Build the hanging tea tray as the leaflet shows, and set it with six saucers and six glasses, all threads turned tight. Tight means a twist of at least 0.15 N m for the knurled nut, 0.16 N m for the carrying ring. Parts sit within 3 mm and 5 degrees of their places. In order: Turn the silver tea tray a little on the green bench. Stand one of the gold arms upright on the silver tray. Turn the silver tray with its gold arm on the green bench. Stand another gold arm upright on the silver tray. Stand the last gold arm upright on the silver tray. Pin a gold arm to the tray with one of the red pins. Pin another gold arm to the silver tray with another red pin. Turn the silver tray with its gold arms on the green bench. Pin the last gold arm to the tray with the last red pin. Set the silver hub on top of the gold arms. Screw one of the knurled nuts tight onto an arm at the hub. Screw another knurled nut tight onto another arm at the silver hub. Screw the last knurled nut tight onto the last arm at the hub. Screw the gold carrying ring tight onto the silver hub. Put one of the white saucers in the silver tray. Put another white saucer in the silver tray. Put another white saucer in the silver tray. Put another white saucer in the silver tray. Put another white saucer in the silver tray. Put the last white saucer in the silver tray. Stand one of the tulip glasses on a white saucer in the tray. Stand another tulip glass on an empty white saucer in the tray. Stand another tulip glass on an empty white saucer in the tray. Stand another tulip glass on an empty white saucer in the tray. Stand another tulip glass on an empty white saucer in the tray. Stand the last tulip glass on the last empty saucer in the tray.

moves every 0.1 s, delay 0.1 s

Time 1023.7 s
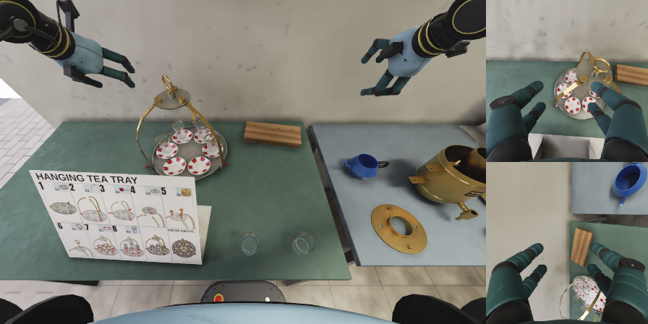C552 R584558359499577564501564423068t519458631i519542631m481540631r481460631e622538261 L419558357499576565600500501068t518542631i519458631m481458631r481541632e383534257 E500552

L526483489499486497500
L539478484498480496500
L552473477497473494500
L561471472496468493500e539459528
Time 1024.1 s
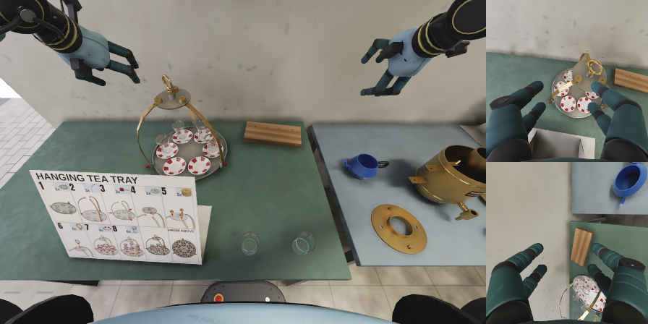C552 R584558359500577564501564423068t519458631i519542631m481540631r481460631e622538261 L426554355494577563599497514068t518542631i519458631m481458631r481541632e386530260 E500552

L566472467496464492500e548456529
L568476463496461491500e556456528
L568484461495459491500e561461527
L567493460495457490500e565468526
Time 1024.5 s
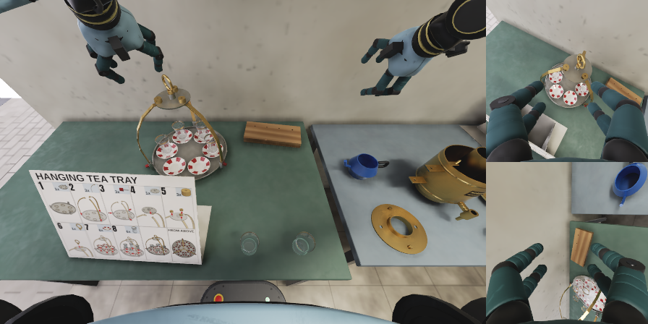C552 R584557359500577564501564423068t519458631i519542631m481540631r481460631e622538261 L446545346478581555586490550068t518542631i519458631m481458631r481541632e399517269 E500552

L565506460495457490500e565472520
L562519460495457490500e563478515
L557532461495458490500e556487514
L551543462495460490500e548497516
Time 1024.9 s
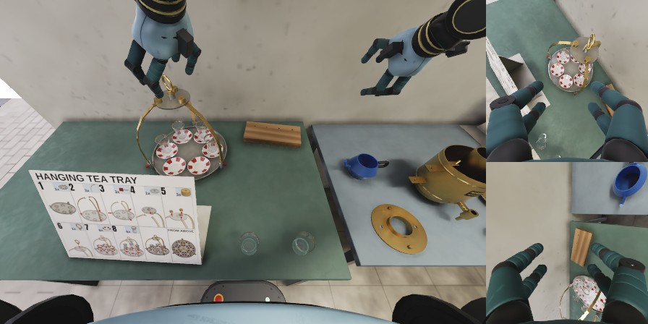C552 R584558359499577564501564423068t519458631i519542631m481540631r481460631e622538261 L467546333465586537552485584068t518542631i519458631m481458631r481541632e419507276 E500552

L545551463495464491500e539506517
L539557463495467491500e531511517
L535561462496470492500
L532563461496472492500
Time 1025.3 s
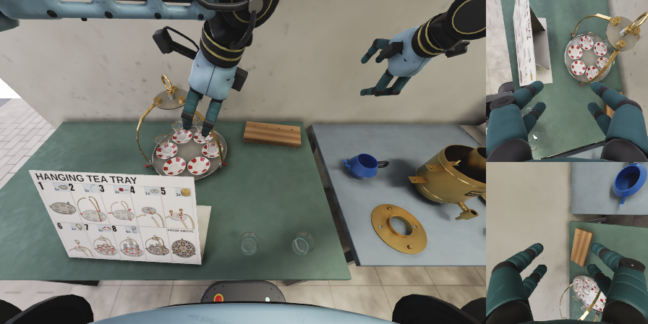C552 R583558359499577564501564423068t519458631i519542631m481540631r481460631e622538261 L483561321462591517511486598068t518542631i519458631m481458631r481541632e433507281 E500552

L529564460496473493500
L527565458496474493500
L524565457497476493500e515525518
L523565456497477493500e515526517
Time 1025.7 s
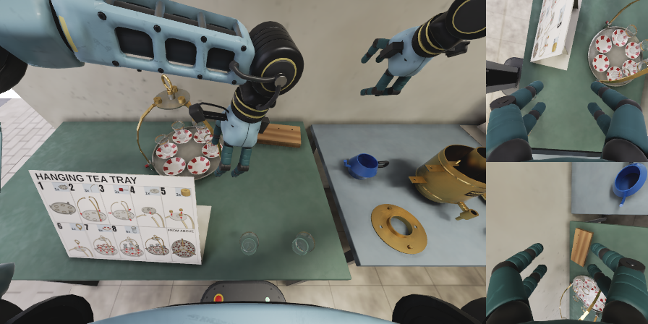C552 R583558359499577564501564423068t519458631i519542631m481540631r481460631e622538261 L493581308465594503480489597068t518542631i519458631m481458631r481541632e440512286 E500552

L521564456497477493500e516526515
L520564455497478493500
L518564456497479493500
L516563458497480493500
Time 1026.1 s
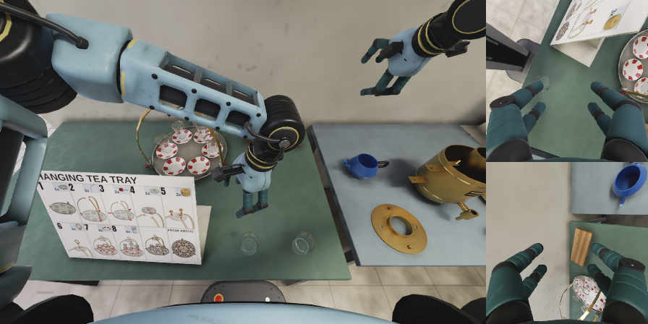C552 R583558359499577564501564423068t519458631i519542631m481540631r481460631e622538261 L501602295472596493455493589068t518542631i519458631m481458631r481541632e446519290 E500552

L512559463497483494500
L507554470498487495500
L503546478498492497500
L499537486499495497500
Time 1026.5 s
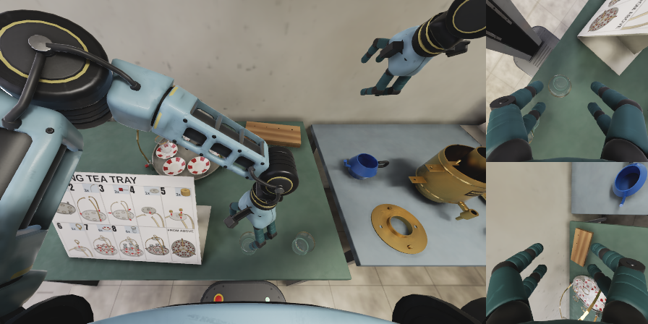C552 R583557359499577564501564423068t519458631i519542631m481540631r481460631e621538261 L505622282479597486438498579068t518542631i519458631m481458631r481541632e452528294 E500552

L497526491
L497518495
L497510497
hold
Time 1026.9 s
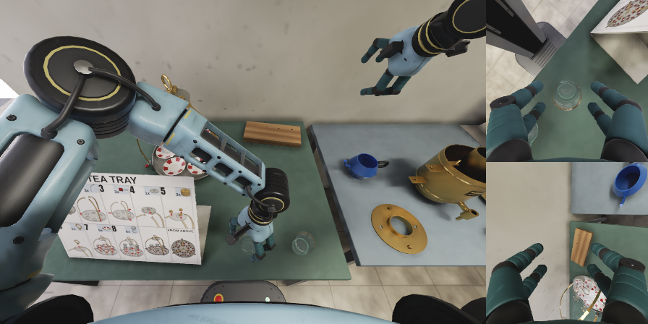C552 R583557359499577564501564423068t519458631i519542631m481540631r481460631e621538261 L505632279481597484435500576068t518542631i519458631m481458631r481541632e455532295 E500552

hold
hold
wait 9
L498502499
L498505498
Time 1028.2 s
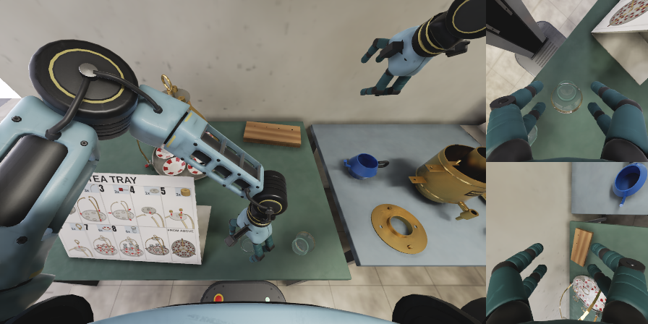C552 R583557359499577564501564423068t519458631i519542631m481540631r481460631e621538261 L505634279482597484435500576068t518542631i519458631m481458631r481541632e455533295 E500552

L497509498
L497513497500501501500
L497517497
L496519496
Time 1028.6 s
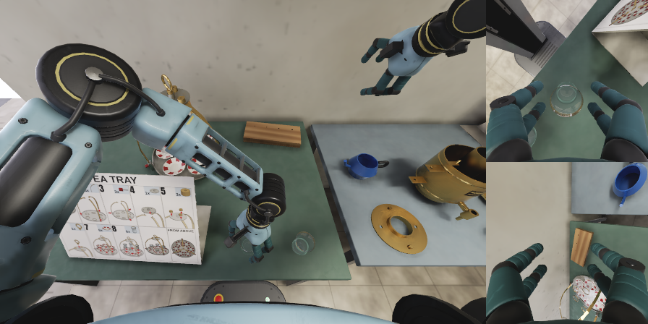C552 R583557359499577564501564423068t519458631i519542631m481540631r481460631e621538261 L505635278482597484435500576068t518542631i519458631m481458631r481541632e456534295 E500552

L496519496
L496516496
L497512497
L498508498
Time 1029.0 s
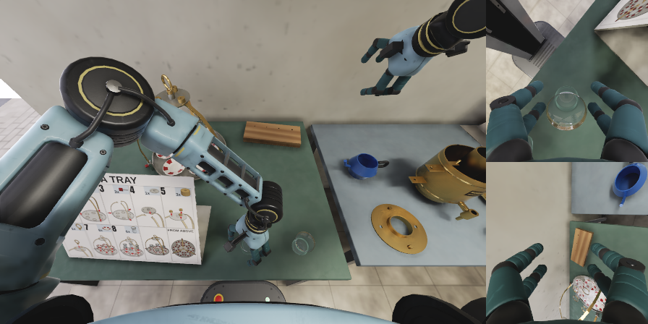C552 R583557359499577564501564423068t519458631i519542631m481540631r481460631e621538261 L504642277481597484436500577068t518542631i519458631m481458631r481541632e458538296 E500552

L498505498
hold
hold
hold
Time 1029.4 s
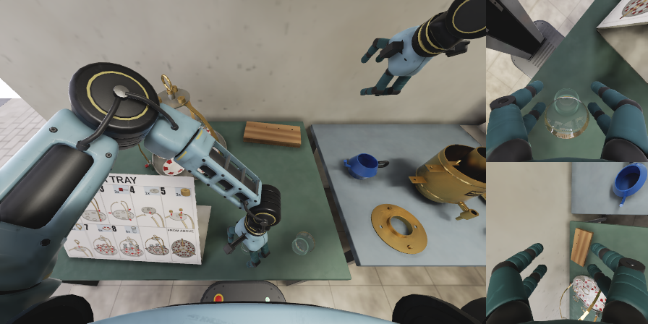C552 R583557359499577564501564423068t519458631i519542631m481540631r481460631e621538261 L503644277481597484436500576068t518542631i519458631m481458631r481541632e458539296 E500552

Lm500508500r500493500
Lm500513500r500486500
hold
Lm500511500r500488500
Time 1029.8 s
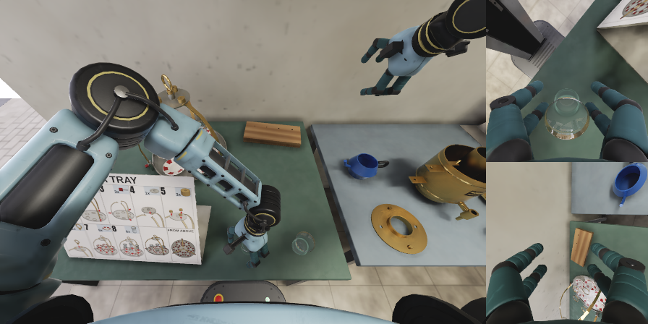C552 R583557359499577564501564423068t519458631i519542631m481540631r481460631e621538261 L503644277481597484436500576068t518542631i519458631m481466631r481534632e459539296 E500552

Lm500510500r500489500
Lm500510500r500489499
Lm500510500r500488499
Lm500511499r500488498
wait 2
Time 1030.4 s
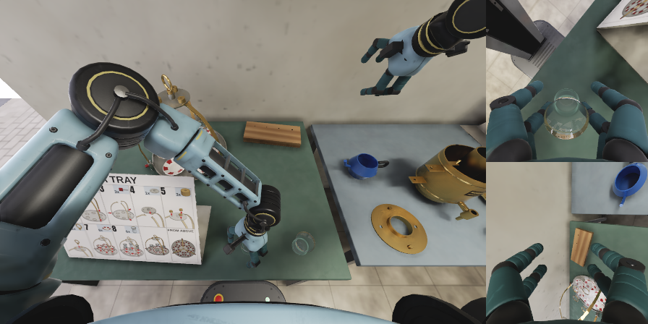C552 R583557359499577564501564423068t519458631i519542631m481540631r481460631e622538261 L503644277481597484436500576068t518542631i519458631m481472632r481526633e458539296 E500552

L499497500
L499493500
L499486499500499499500
L500479499
L499473499
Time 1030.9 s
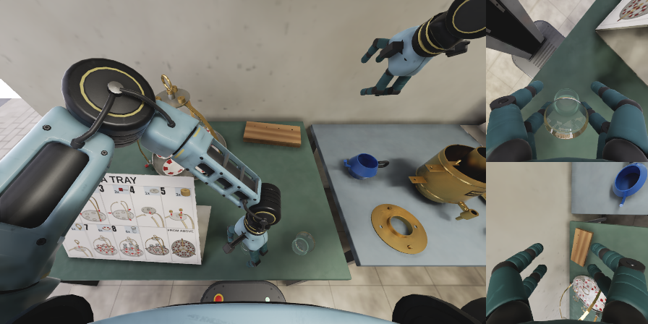C552 R583557359499577564501564423068t519458631i519542631m481540631r481460631e621538261 L503642277481597484435500576068t518542631i519458631m481472633r481526633e458538296 E500552

L499468499501500500500
L497462502501502500500
L495458506500505500500
L491452512500510500500
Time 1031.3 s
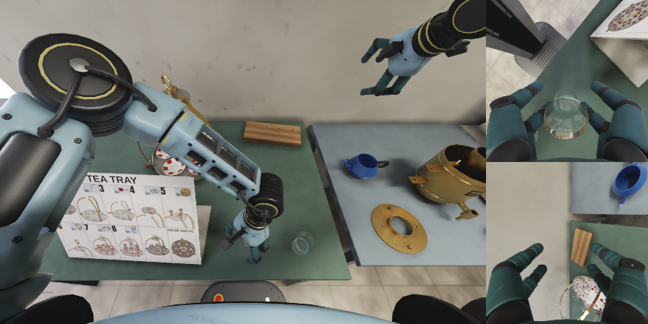C552 R583557359499577564501564423068t519458631i519542631m481540631r481460631e622538261 L503633277482597485435500576068t518542631i519458631m481472633r481526633e454532295 E500552

L486446518500514500500
L481440525500520501500
L478436530500524501500
L475435534499527501500
